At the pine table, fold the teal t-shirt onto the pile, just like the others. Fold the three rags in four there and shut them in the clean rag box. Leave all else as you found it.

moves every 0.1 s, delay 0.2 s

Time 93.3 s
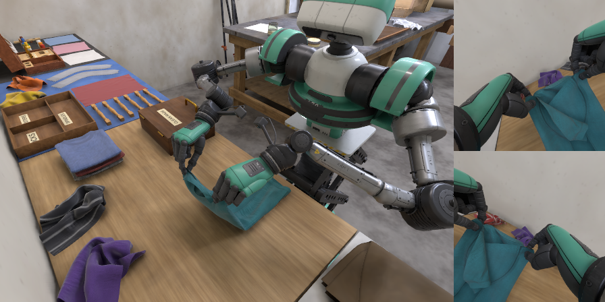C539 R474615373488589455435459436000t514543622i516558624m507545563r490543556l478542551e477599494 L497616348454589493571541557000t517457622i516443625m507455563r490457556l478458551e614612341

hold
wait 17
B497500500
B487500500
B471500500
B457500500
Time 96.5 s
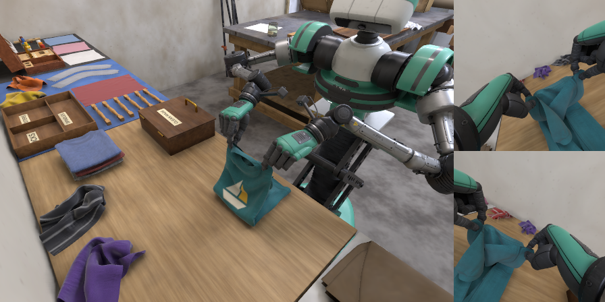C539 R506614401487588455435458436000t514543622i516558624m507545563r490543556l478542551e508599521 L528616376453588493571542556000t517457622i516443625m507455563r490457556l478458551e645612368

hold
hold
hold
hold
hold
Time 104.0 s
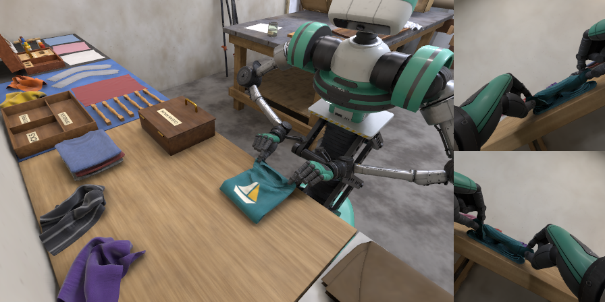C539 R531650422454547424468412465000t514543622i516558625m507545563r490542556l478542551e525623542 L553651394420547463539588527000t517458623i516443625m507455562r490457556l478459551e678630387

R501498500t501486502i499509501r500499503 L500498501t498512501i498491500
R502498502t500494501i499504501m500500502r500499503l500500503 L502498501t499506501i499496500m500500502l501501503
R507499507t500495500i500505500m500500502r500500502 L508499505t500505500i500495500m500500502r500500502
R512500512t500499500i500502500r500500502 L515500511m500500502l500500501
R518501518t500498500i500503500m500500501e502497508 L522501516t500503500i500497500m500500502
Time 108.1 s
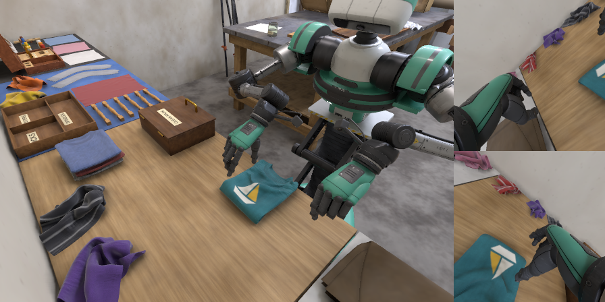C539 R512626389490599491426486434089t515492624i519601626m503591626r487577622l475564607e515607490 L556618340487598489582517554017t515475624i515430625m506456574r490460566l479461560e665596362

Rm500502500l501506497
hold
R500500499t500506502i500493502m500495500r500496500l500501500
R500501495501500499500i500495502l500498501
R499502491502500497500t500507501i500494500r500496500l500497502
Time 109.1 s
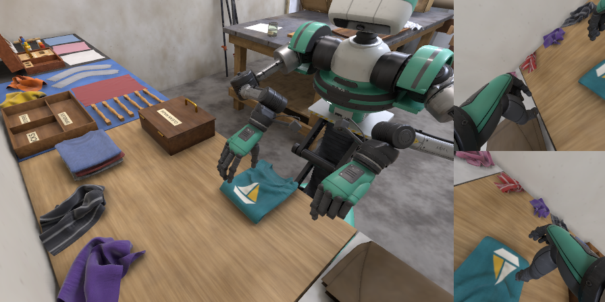C539 R512628384495600496425493434086t515497624i521597626m504599626r487599622l472598606e517606484 L556618340487598489582517554017t515475624i515430625m506456574r490460566l479461560e665596362

R498509490503501495500t500504500i500496500m500496500r500496500l500498501
R498510491504501495500t500504500i500496500m500496500r500496500l500497501
R498511492504501496500t500504500i500496500m500496500r500496500l500495502
R499510493503501496500t500504500i500496500m500496500r500496500
R499511496503500496500t500504500i500496500m500495500r500496500l500495501
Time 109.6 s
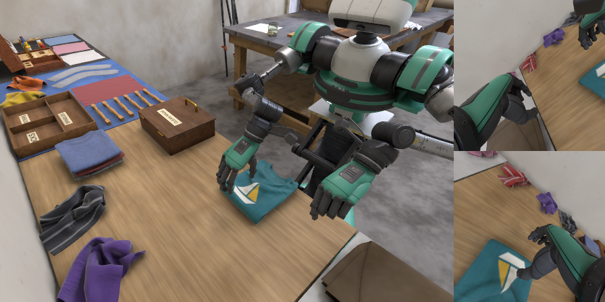C539 R511633378503600503424505435074t515503625i521590626m504593626r487593622l472593608e521604476 L556618340487598489582517554017t515475624i515430625m506456574r490460566l479461560e665596362

R499512498503500496500t500504500i500496500m500495500r500495500
R500514499t500504500i500496500m500495500r500495500l500497500
R500516500501501499500t500504500i500496500m500495500r500495500l500497499
R500515500t500504500i500496500m500495500r500495500l500497500e500503502
R500512500t500504500i500496500m500495500r500496500l500498500
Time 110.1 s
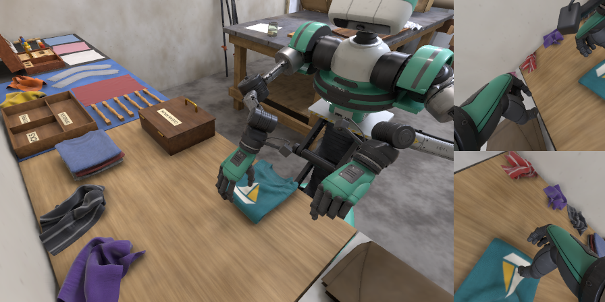C539 R511639376510599509424513436061t515509625i521584626m504586626r488586622l472585610e524604472 L556618340487598489582517554017t515475624i515430625m506456574r490460566l479461560e665596362

R500508501t501508499i500496499m500497499l500499500
Rt501500500i500499500
Rt500499500
R500500500
hold
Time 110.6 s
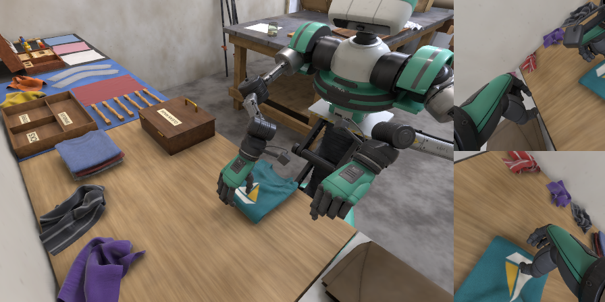C539 R511645376510599510424514437047t515516624i521578625m504580625r488580622l473582609e524606473 L556618340487598489582517554017t515475624i515430625m506456574r490460566l479461560e665597362

R500501500
R499502501
R499504501
R499507501
R499509502
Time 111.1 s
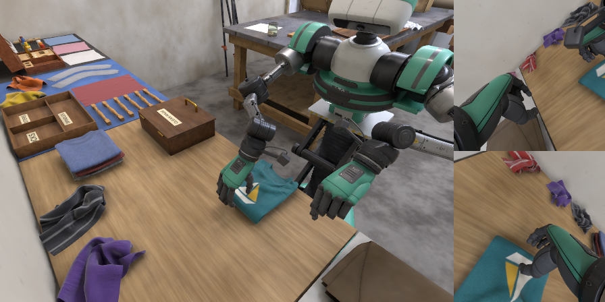C539 R511646376510599510424514437050t515514624i521579626m504580625r488580622l472582609e524606473 L556618340487598489582517554017t515475624i515430625m506456574r490460566l479461560e665597362

R498509502
R498508502
R499506501
R500504501
hold
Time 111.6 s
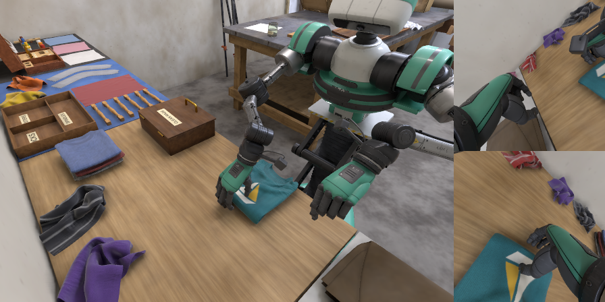C539 R510650376510599510424514437050t515514624i521579626m504580625r488580622l472582609e525608474 L556618340487598489582517554017t515475624i515430625m506456574r490460566l479461560e665597362

hold
R500500500
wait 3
R501501500
R501502500
R500503501
R500502501
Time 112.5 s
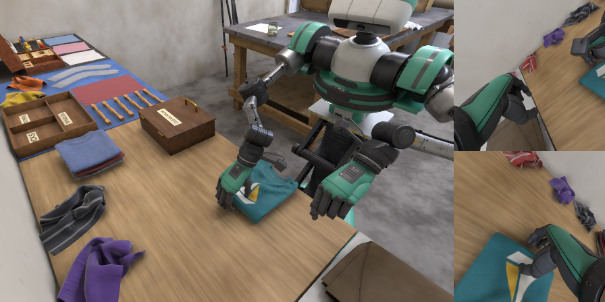C539 R510652376510599509424514437050t515514624i521579626m504580625r488580622l472582609e525609474 L556618340487598489582517554017t515475624i515430625m506456574r490460566l479461560e665597362

R500502501
R500502500
R500502500
R501502500
R501503500i501500500
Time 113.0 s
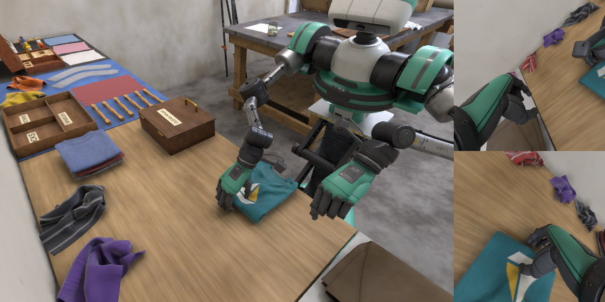C539 R510653377510599510424514437050t515514624i520579625m504580625r488580622l472582609e525609474 L556618340487598489582517554017t515475624i515430625m506456574r490460566l479461560e665597362

hold
hold
hold
hold
hold
hold
hold
hold
Ri501501500
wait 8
R501502501500500500500
R501502501499499501500i501501501
R501503501497499503500i500501501
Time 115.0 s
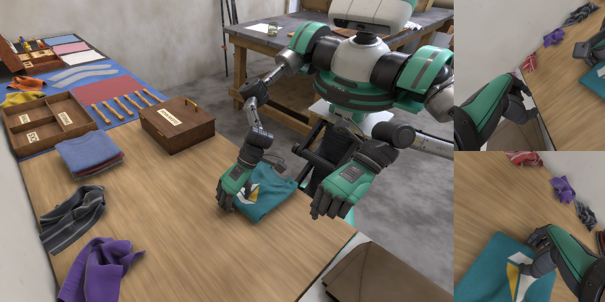C539 R510653377510599509424513437050t515514624i521579625m504580625r488580622l472582609e525610475 L556618340487598489582517554017t515475624i515430625m506456574r490460566l479461560e665597362

R501503501497500503500
R501503501498500503500t500501500i500499500r500497500l500497500
R501502501t500508499i500496499m500499500r500494500l500494500
R502502501t501517498i499491499m500496500
Rt502529493i499484497m500492499r500496500l500496500
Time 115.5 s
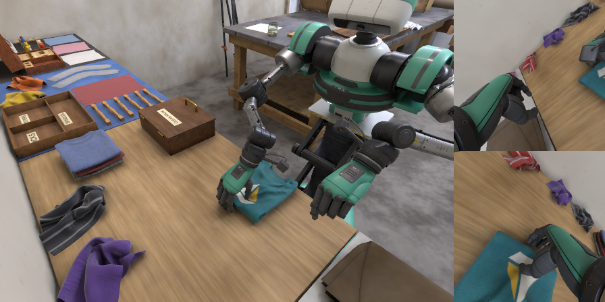C539 R510653377505600504423507436050t515514624i521579626m504580625r488580622l472581609e524611477 L556618340487598489582517554017t515475624i515430625m506456574r490460566l479461560e665597362

R501501502t502527492i499484497m500490498r500496500l500496500
R501501502t499490503i500503501m500498501r500499500l500499500
R501501502t498482505i501507502m500500501r500498500l500499500
R502502501t499489504i501504501m500502501r500495500l500495500
R502503501t500505499i500497500m500499500r500494500l500494500
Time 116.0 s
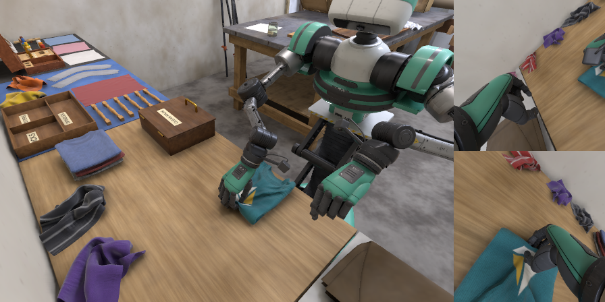C539 R511654377505600504423506436013t516539620i520564624m504571624r488572622l472574609e524612478 L556618340487598489582517554017t515475624i515430625m506456574r490460566l479461560e665597362

R502504501t501515497i500493499m500497500
R502504502t502522493i500489498m500495499
R501503502t504529487i499484495m500491497r500498500l500498500
R501503502t504526487i499485494m500491497r500497500l500497500
R501502502t503518491i499486495r500496500l500497500
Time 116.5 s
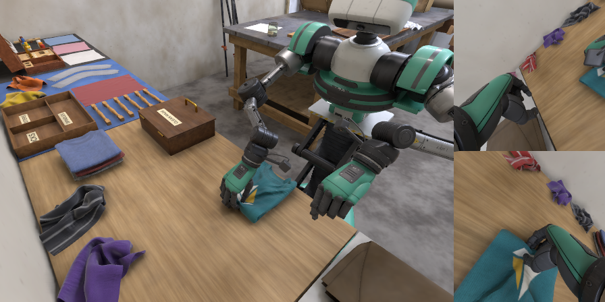C539 R512654378504600504424506436010t516540621i521562624m504569624r488567622l472568609e524612478 L556618340487598489582517554017t515475624i515430625m506456574r490460566l479461560e665597362

R501503502t504522488i500483494m500494499r500496500l500497500
R501503502l500497500
R502503503t504526485i500479492m500492498r500497500
Rm500492498l500498500
R503504502t504527483i497477491m500491497r500497500l501498500
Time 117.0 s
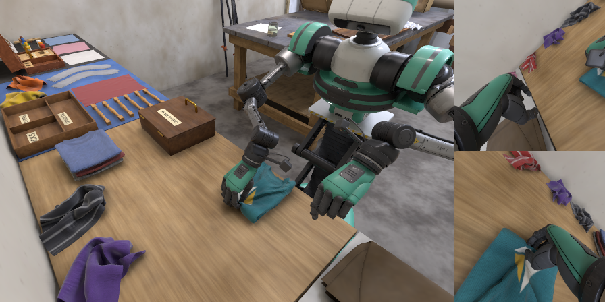C539 R512654378504600504423506436001t517547619i521561624m504563623r488562622l472564609e524613479 L556618340487598489582517554017t515475624i515430625m506456574r490460566l479461560e665597362

Rt503528482m501490496l501497500
R502504502i498476490r500498499
Rt507529482i504475490r500498499
R502504502
Rt505528482i495476490m500491497r500498500l500499500
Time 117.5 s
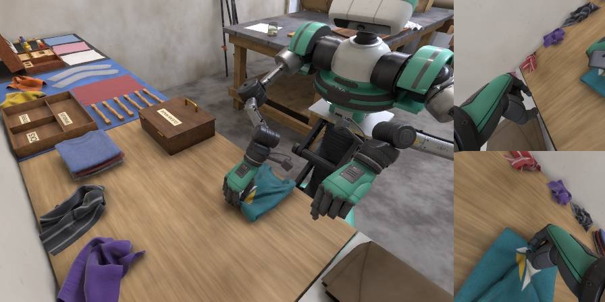C539 R513654379504600504424506436000t513548619i516562625m504561623r488559622l473560609e524613480 L556618340487598489582517554017t515475624i515430625m506456574r490460566l479461560e665597362

Ri498474489
Rt507528482l500499500
Rm501490496r500498500l500499500
R500503501t507529481i498473488l500499500
Rl500499500
